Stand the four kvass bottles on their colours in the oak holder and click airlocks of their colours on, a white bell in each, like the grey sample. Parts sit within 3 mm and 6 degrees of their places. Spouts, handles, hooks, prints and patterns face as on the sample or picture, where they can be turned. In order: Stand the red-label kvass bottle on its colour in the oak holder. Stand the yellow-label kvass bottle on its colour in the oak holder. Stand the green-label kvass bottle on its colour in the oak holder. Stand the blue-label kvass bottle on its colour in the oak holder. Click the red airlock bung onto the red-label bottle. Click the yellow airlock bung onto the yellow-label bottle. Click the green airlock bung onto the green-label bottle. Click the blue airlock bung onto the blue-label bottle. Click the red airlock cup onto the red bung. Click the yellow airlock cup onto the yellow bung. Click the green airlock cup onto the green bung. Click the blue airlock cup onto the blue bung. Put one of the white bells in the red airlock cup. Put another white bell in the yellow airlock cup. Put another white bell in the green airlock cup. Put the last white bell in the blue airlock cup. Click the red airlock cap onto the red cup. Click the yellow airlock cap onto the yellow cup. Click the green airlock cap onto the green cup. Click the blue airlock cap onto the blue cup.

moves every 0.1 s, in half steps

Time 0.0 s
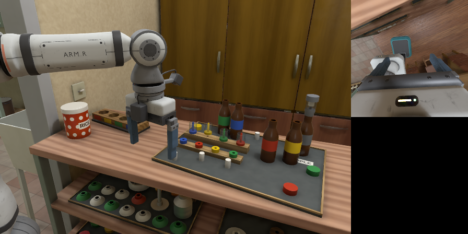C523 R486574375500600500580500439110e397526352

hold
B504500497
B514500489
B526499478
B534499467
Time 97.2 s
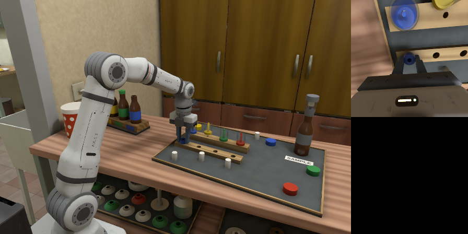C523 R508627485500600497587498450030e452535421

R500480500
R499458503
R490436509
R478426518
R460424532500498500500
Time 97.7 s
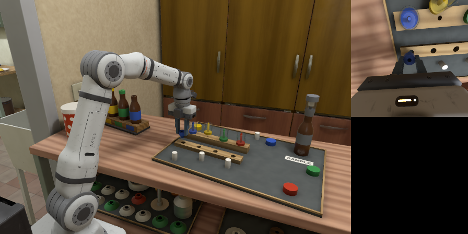C523 R506616486500600497586498450030e449534419

R443426546501496502500
R432434556
R429442559500496500500
R424448558
R422450559501496502500
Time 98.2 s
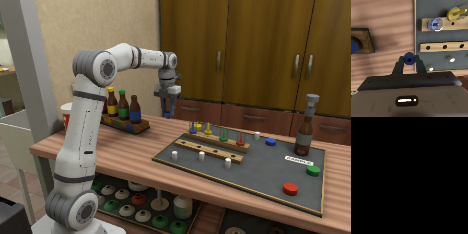C523 R489599500501600497588498452030e443533422

R423452561
R426452562501498502500
R425452560500496500500
R422452559
R423452561500496500500
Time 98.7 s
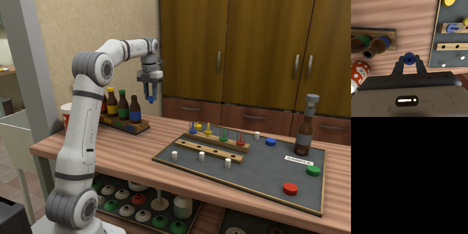C523 R469586515500600497589498455030e439536430

R423454561
R427464560501496502500
R431476554
R445496543
R459516530
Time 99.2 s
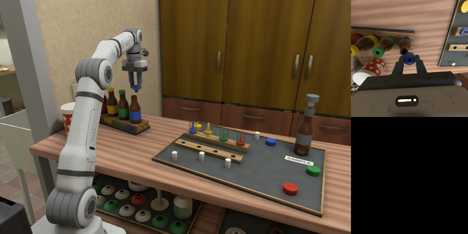C523 R452579530500600497590499457030e435543443

R478526516
R493522504
R499512498
hold
hold
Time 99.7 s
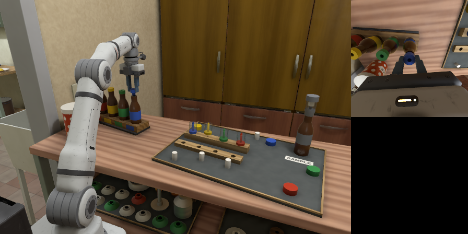C523 R449583532500600497590499457030e434543444

hold
R501500496
R499502492
R500504494
R499506498
R500510500
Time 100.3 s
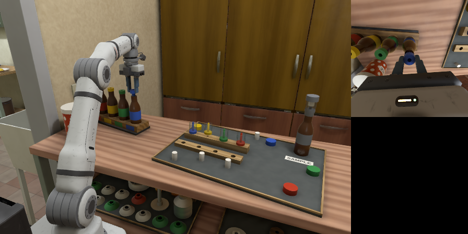C523 R449584531500600497590499457030e434542443

R500514500
R499514498
R499516498
R500516500
hold
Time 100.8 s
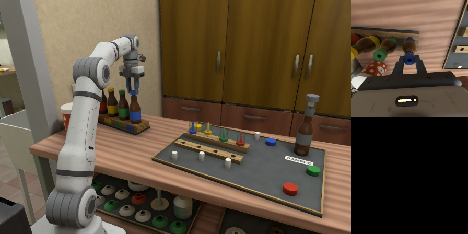C523 R449585531500600498590499457030e434542442

hold
hold
R499522498
R499534498
R499544498
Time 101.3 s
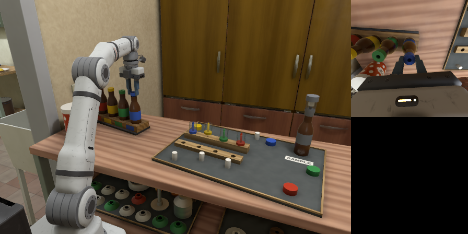C523 R449587530500600500590500457030e434541441

R498552501
R498550501
hold
hold
hold
R499528503
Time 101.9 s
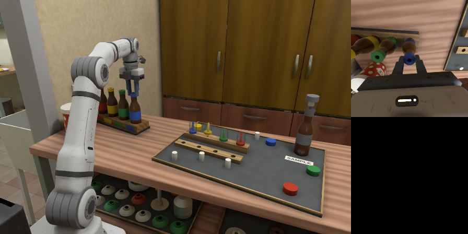C523 R449588530501600500590500457030e433541440

R499512503
R499504503
R497498499
R499496496
hold
hold
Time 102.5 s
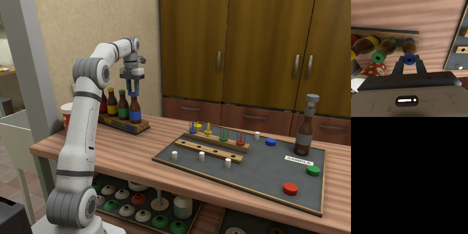C523 R449588531500600498590499457030e434542442

R499496498498500501524
hold
hold
hold
hold
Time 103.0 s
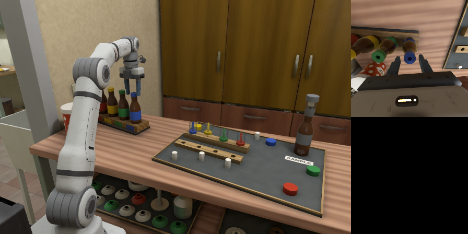C523 R449587531500600497590499457054e434542442

R500502500
hold
hold
hold
R500478500
R506458498
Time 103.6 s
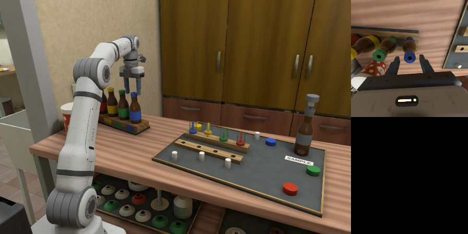C523 R449584531500600497590499457054e434542442

R531454486
R562466471
R590482460506500498500
R605498453511500494500
R608510450513500494500
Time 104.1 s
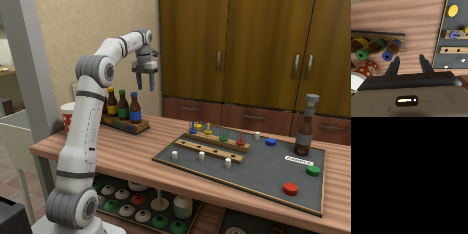C523 R468579522502600502590499457054e439539436

R608514452513500494500
R609518454513500494500
R609516454513500494500
R607516453512498492500
R607516453512500492500
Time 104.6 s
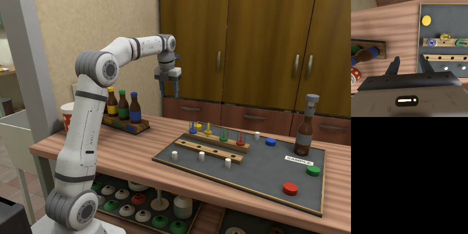C523 R493583511506599512590500457054e445535424

R607518453511500494500
R608516452511500494500
R608516452513500494500
R608516452512500492500
R607516453512500492500
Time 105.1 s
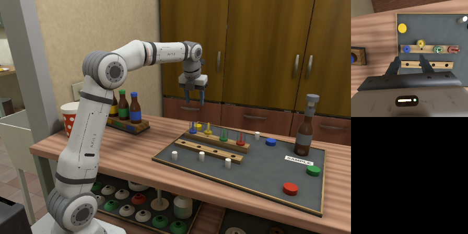C523 R523588498512596524591499458054e452534418

R608516452512500492500
R608516452513500494500
R608516452513500494500
R607518453513500494500
R605520453513500494500
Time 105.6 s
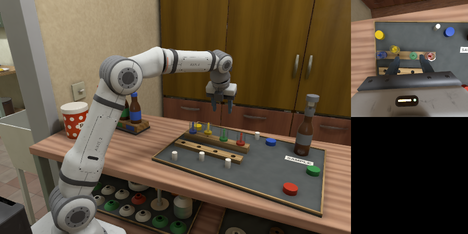C523 R551592486516592534591500458054e463537415

R597526456513500494500
R586534461510500492500
R564542471507500496500
R542544480
R520538489
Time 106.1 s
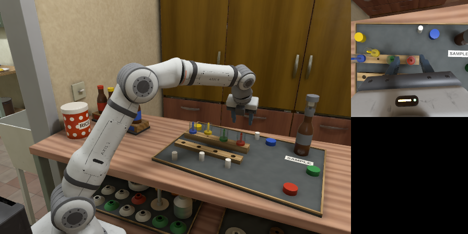C523 R568602478519589541591500458054e474542413

R507528496
R499514498
hold
hold
R497514497
R494530494
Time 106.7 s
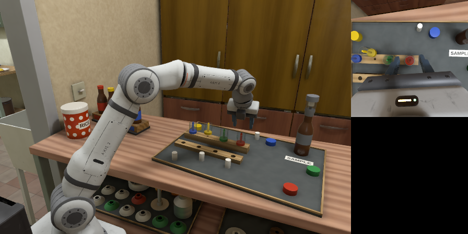C523 R569605477519589540591499458054e475543413

R496546493
R499554496
R499554498
R499544498
R497530499
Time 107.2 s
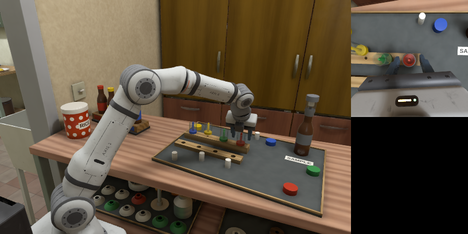C523 R568617476519589540591499458054e476544413

R499518498
R500510500
hold
hold
hold
R500498500499500498460
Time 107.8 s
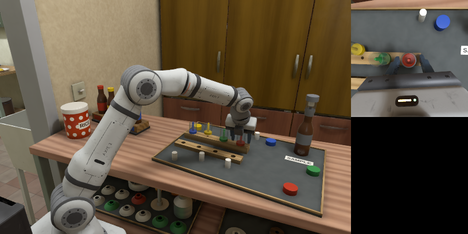C523 R568621476519589540591499458054e477544414

R500500500499500498460
R498500501500500500460
R500500500500500500460
R500498500500500500460
R500498500500500500490
